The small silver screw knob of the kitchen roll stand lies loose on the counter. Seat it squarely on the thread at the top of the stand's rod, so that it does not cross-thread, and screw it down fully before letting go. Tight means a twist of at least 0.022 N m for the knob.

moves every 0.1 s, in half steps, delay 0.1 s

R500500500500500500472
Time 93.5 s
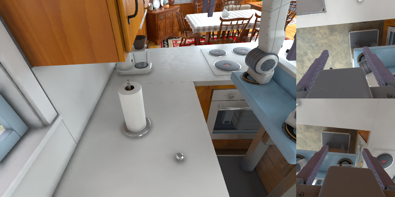C537 R557536426500600500507500600080e619510427 L562536306500600500507500600080e619510332

R490506493501502504500
R471518484501504509500
R445534468503506518500
R419550452506508525500
R401560441508510531500
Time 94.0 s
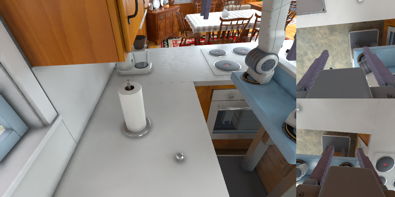C537 R552539423495600501509499600052e620510427 L562536306500600500507500600080e619510332

R390566436508512536500
R385568432508512539500
R385568432509512540500
R384568431507512541500
R384568431507512541500
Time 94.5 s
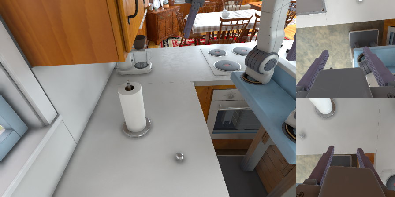C537 R532551411473596508517496598052e617511424 L562536306500600500507500600080e619510332

R384568431506512540500
R384568431508512539500
R384568431508512539500
R384566431509512540500
R385566432509512540500
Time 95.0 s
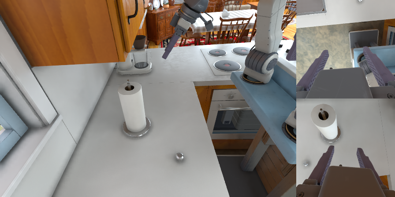C537 R510564398451586517526496596052e609513418 L562536306500600500507500600080e619510332

R385566432509510540500
R393562436507510537500
R405554443506508533500
R423544451505508528500
R440532464503506522500
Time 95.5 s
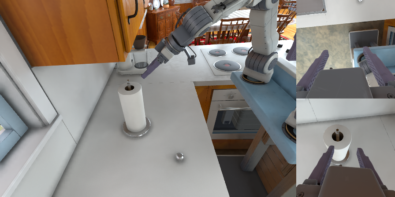C537 R489576386434571525534498594052e596520407 L562536306500600500507500600080e619510332

R461522476502504516500
hold
hold
hold
hold
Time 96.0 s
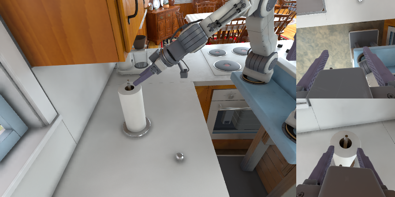C537 R483579382429564527536500593052e590524402 L562536306500600500507500600080e619510332

R498502501501500502488
R485508506503500508500
R469516512507500517500
R457526519510500525500
R448530520512500531500
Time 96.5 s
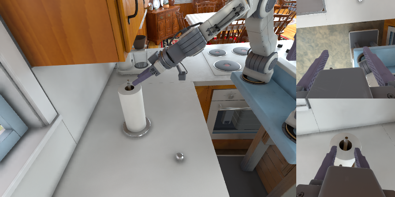C537 R480581383426560529536500593040e589525402 L562536306500600500507500600080e619510332

R450528519511500529500
R453524517510500527495
R462518512508498521500
R471512511507498517500
R480506507
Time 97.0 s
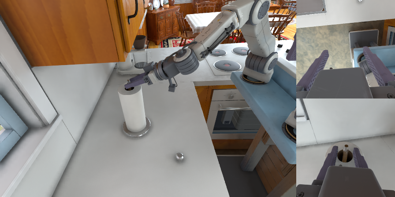C537 R472586387417545532536500593035e584529400 L562536306500600500507500600080e619510332

R491502504502500506500
hold
R500500500501500502465
hold
R500500500500500500500
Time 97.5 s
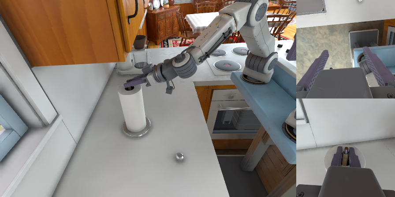C537 R470586388415541533536500593011e583531400 L562536306500600500507500600080e619510332

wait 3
R500494500
R500486500
R504482499
R512480499
R526478499
R542482497
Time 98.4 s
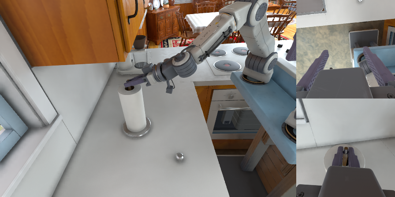C537 R470586388415542533536500593011e583530400 L561536306500600500507500600080e619510332

R558484495
R570488494
R577490494
R584494494
R589494493
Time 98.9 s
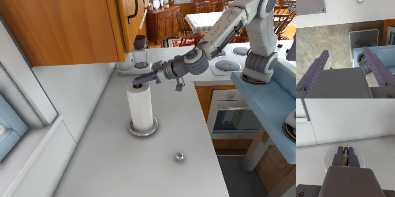C537 R480584387415542532536500593011e590525401 L562536306500600500507500600080e619510332

R594496494
R594494494
R593494493
R587494494
R583496495
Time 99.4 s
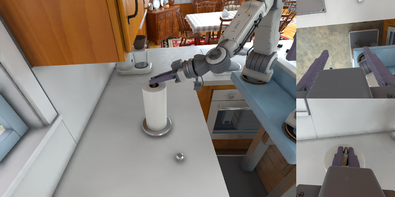C537 R497584386415542532536500593011e601519404 L562536306500600500507500600080e619510332

R573496495
R564496496
R549498497
R535502497
R522508499
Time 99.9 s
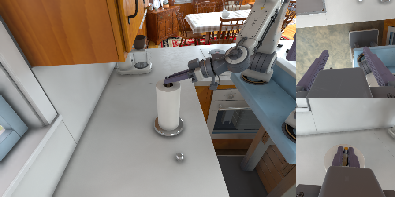C537 R511584385415542532536500593011e609515406 L562536306500600500507500600080e619510332

R512512499
R504512499501500502500
R503510500
hold
hold
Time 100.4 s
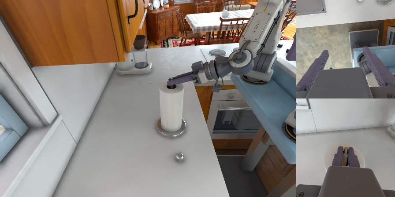C537 R513586384415541533536500593011e609516405 L562536306500600500507500600080e619510332

hold
hold
R502496499
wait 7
R500500500500500500540
hold
hold
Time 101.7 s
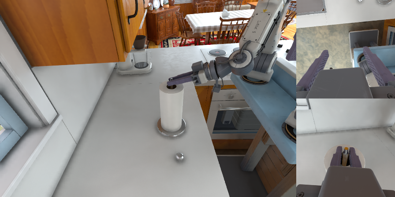C537 R513586384415541533536500593032e609516405 L562536306500600500507500600080e619510332

hold
R504498499500498497500
R517484493501492492500
R533468484504484482500
R541456468505478472500
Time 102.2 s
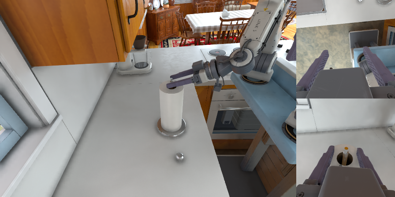C537 R514585384415542532534499594051e609515406 L562536306500600500507500600080e619510332

R541452451507472465500
R525466428506468461500
R509486413507466458500
R495506403507466458500
R488522400507466458500
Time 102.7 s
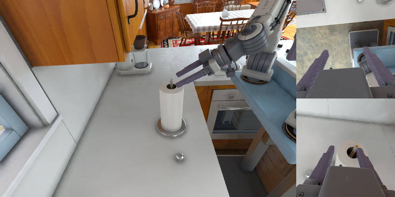C537 R520579373423560519515489598051e616512411 L562536306500600500507500600080e619510332

R489538405508466460500
R490550411506464461500
R492564417506464461500
R494574426505464459500
R496586432507466458500
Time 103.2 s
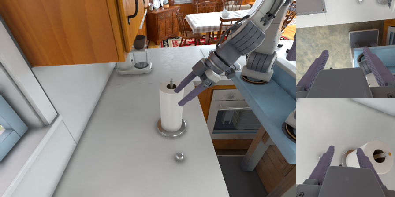C537 R518587356438578507490483598051e607517403 L562536306500600500507500600080e619510332

R497596441507466458500
R500602448507466458500
R502604454505466459500
R504606460505466459500
R503608466506466461500
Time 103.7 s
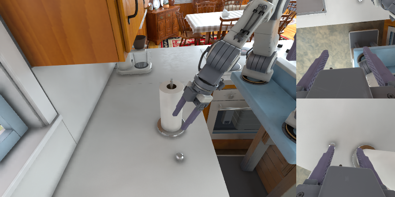C537 R517605345461592500464485592051e595525394 L562536306500600500507500600080e619510332

R503612470508466460500
R504614475506466461500
R505612479506466461500
R508606484505468462500
R507588490505474469500
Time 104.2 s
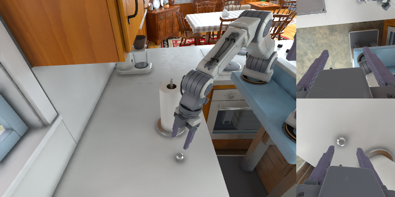C537 R518626340487599499442493581051e582540386 L562536306500600500507500600080e619510332

R505568494504482478500
R505542497502488486500
hold
R500508500
hold
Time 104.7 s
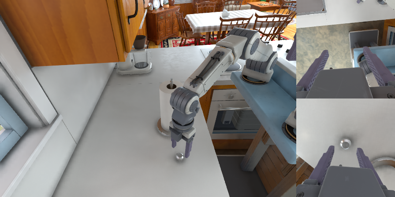C537 R519637338500600500433500574051e574552382 L562536306500600500507500600080e619510332

hold
hold
R500518500
R500536500
R500552500
R500556500
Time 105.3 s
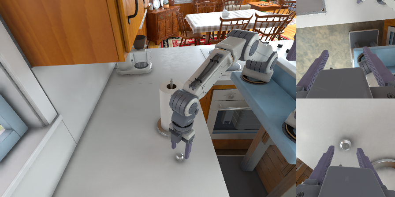C537 R519640339500600500433500574051e574553382 L562536306500600500507500600080e619510332

R500548500
R500540500
hold
R500512500
hold
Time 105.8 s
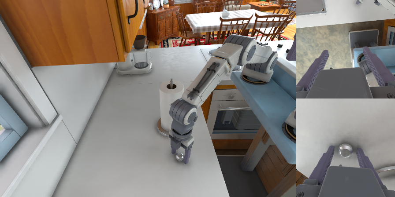C537 R519648339500600500433500574051e572556381 L562536306500600500507500600080e619510332

R500502500500500500460
R500502500500500500460
R500500500500500500469
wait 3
R500478500500492500500
R500452503500480500500
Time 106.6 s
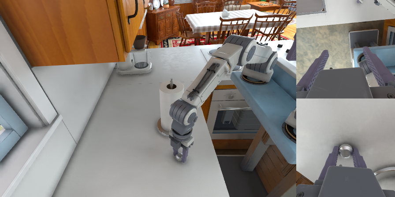C537 R519649339500600500433500574031e572557381 L562536306500600500507500600080e619510332

R500418510500468500500
R498396518500458500500
R500384527500452500500
R500380534500450500500
R500380537500450500500
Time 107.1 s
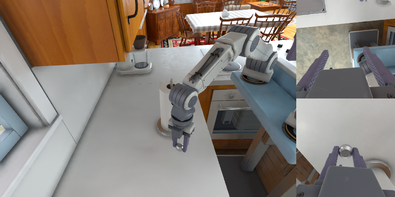C537 R519632341500600500418500557031e574550384 L562536306500600500507500600080e619510332

R501380539500450500500
R500380537500448500500
R498378538500448500500
R499376540500448500500
R499376540502450499500
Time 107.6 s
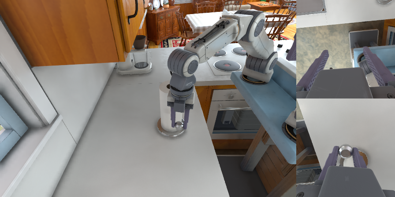C537 R518610348500600500404500527031e578540390 L562536306500600500507500600080e619510332

R500374544502450499500
R499372550502450499500
R500378554500450500500
R500384559500450500500
R498400563500448500500
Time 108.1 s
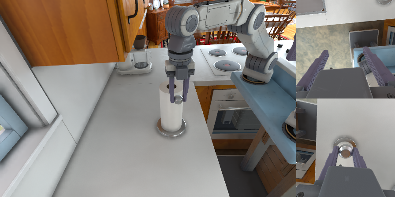C537 R518586357500600500400500494031e580536395 L562536306500600500507500600080e619510332

R498412566500448500500
R498428570500448500500
R498442573500450500500
R499458577500450500500
R497472578502450499500
